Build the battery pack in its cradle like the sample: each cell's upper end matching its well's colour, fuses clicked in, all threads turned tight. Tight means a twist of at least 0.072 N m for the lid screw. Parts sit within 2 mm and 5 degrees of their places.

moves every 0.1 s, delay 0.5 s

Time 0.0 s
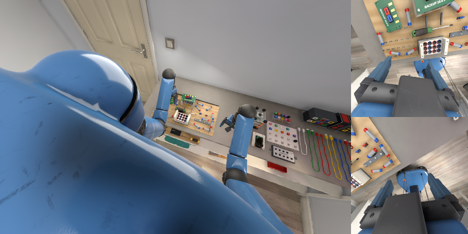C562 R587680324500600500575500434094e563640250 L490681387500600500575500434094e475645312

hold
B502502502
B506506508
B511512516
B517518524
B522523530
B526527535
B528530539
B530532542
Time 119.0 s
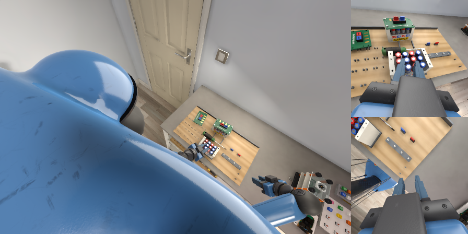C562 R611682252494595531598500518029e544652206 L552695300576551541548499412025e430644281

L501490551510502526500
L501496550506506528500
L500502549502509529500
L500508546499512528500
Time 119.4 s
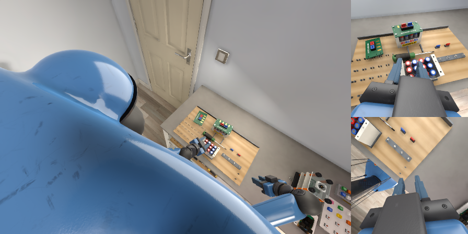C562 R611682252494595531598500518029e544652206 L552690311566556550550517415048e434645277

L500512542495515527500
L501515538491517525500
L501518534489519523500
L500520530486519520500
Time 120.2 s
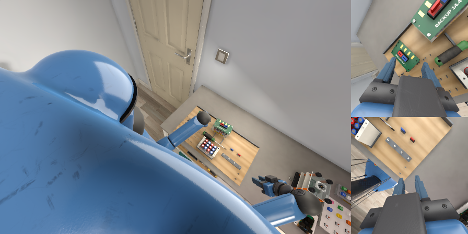C562 R611682252494595531598500518029e544652206 L553693351522590538493540409070e472652282

L499509508488508507500
L499504504494504504500
hold
hold
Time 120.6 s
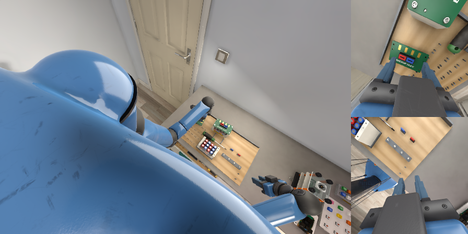C562 R611682252494595531598500518029e544652206 L552702362504599509459510409070e490646299

hold
hold
L500505500500501500500
L500510500
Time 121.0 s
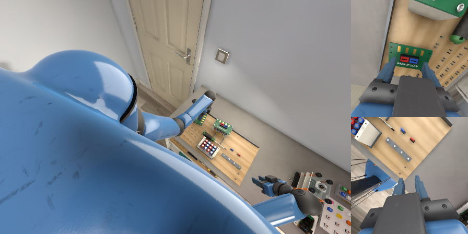C562 R611682252494595531598500518029e544652205 L552706365495600494450492414070e499639311

L499513499
L500514499
L500511499
L500506500
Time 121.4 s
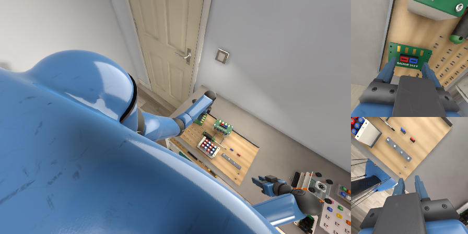C562 R611682252494595531598500518029e544652206 L552706365495600495450493414070e500639311

L500503500
hold
hold
L499500500500500500460
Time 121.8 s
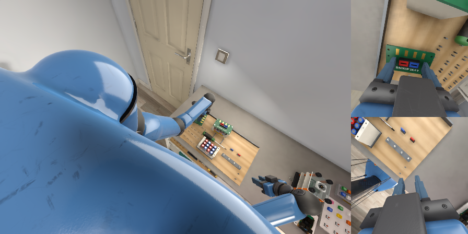C562 R611682252494595531598500518029e544652206 L552712365495600495449493414070e500639312

L499500500500500500460
L500500500500500500460
hold
hold
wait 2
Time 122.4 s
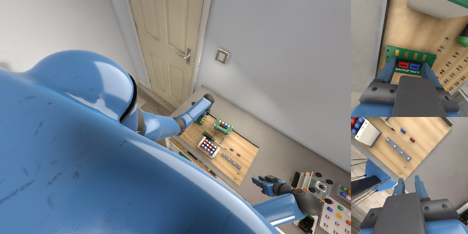C562 R611682252494595531598500518029e544652206 L552713365495600495449493414070e500639312

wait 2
L500499500500500500460
L500499500500500500490
L500500500500500500490
L500500500500500500490
hold
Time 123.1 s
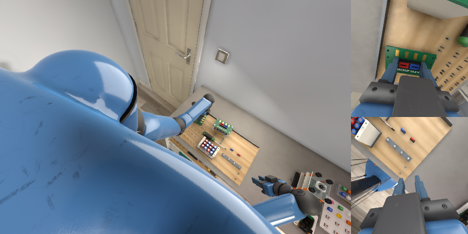C562 R611682252494595531598500518029e544652206 L552713365495600495449493414056e500639312

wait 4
L500491497501498499500
L501482493503495497500
L503474486505490494500
L503469478506484492500
L504467470506479491500
L505468463505475491500
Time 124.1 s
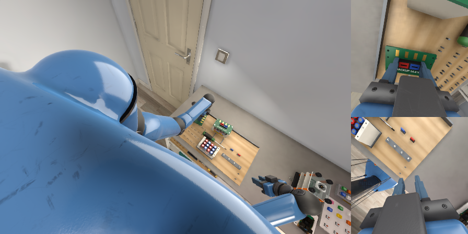C562 R611682252494595531598500518029e544652206 L552713365495600495449493414056e500639312

L505472458502472491500
L505476455499470492500
L505482452496470494500
L505489450494470496500
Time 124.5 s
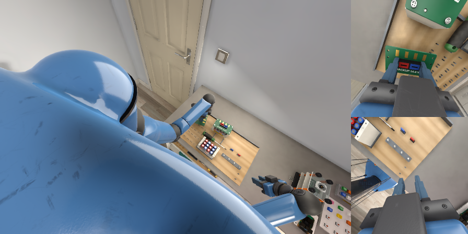C562 R611682252494595531598501518029e544652206 L553703359504600502463503407056e493645303

L504496450492469499500
L503503449491470502500
L503509451492472505500
L502513455493474507500
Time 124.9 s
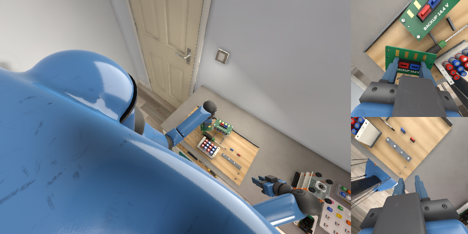C562 R611682252494595531598500518029e544652206 L555690341514598510504510401056e484650290

L501513464494479507500
L501511475496486506500
L500507487497493504500
L500502496499497501500
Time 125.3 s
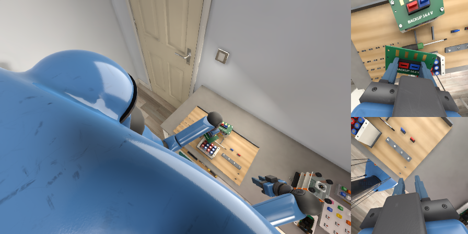C562 R611682252494595531598500518029e544652206 L557688319512599506548500412056e480651284

hold
hold
L500502499
L500504499
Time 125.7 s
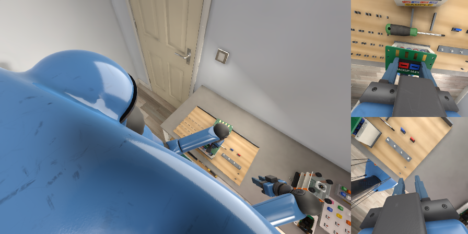C562 R611682252494595531598500518029e544652206 L557693304501600501573500432056e481651282

L500505499
L500506499
L500506500
L500504500
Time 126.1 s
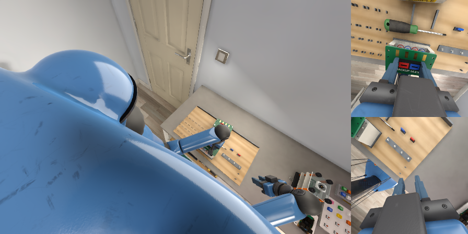C562 R611682252494595531598500518029e544652206 L557693302500600500575500434056e482650282

L500502500
hold
hold
L500501500500500500515
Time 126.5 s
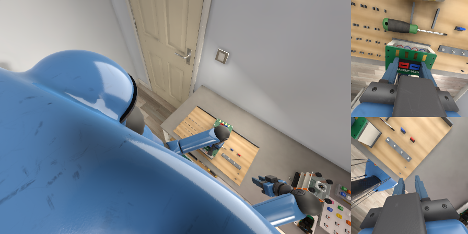C562 R611682252494595531598500518029e544652206 L557696302500600500575500434056e481651282

hold
hold
hold
hold
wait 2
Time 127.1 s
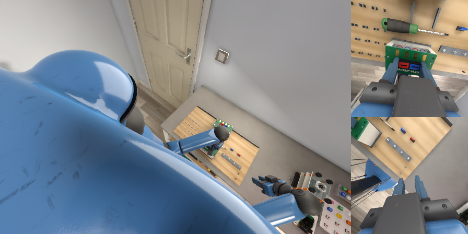C562 R611682252494595531598500518029e544652206 L557697302500600500575500434056e481651282

hold
R498505509499496499486 L498492502500501500500
R496511520497491498500 L495485504499503499460
R494516530495487497500 L488482510498507497500
R492520537494484496500 L479483517498512497500
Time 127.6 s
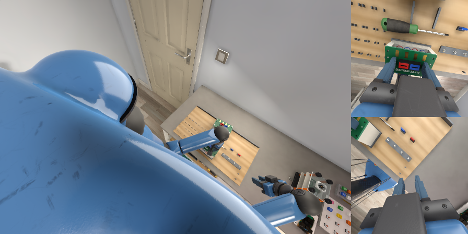C562 R611682252494595531598500518029e544652206 L557697302500600500575500434071e481651282

R491523542494482496500 L469487525498517495500
R491523545494482495500 L463491530498519494500
R491524545493482495500 L460493532499520493500
R491524545493482495500 L459494533500520493500
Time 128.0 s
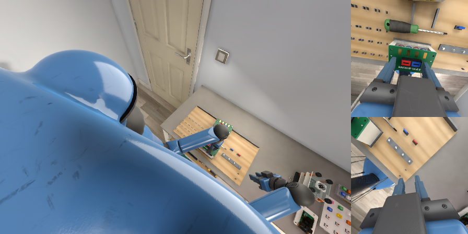C562 R610685258493596528596499527029e545652206 L556693303501600499572498431071e481651282

R492523543493484495500 L459495533501519492500
R493521539493486495500 L459495534502518492500
R495517532494488496500 L459495534504517492500
R496512523496491497500 L459494534506516492500
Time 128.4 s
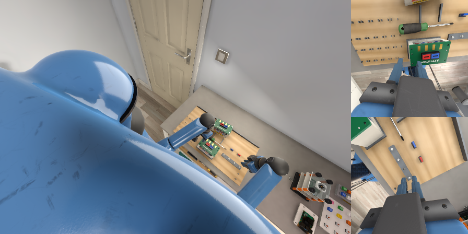C562 R606696277494599515585497552015e553652211 L542687315509599494552490415031e471652281

R498505512 L461495533508515492500
R499501503500499500500 L464495531508514493500
L471496525507512495500
L479497519506509496500
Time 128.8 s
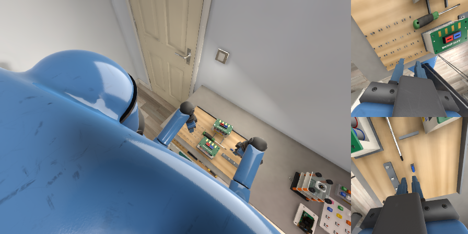C562 R603706295499600503570499571015e560649224 L524685329520598492524487404031e465652275

L489499510
L496500504501501500500
hold
hold
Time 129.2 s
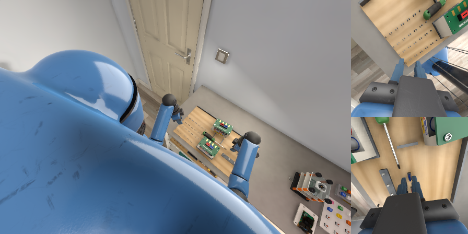C562 R602708299500600500566500575015e562648230 L507683343530595496501496400031e466651273

R501506500
R501512500500499500500
R500512500
R500510501
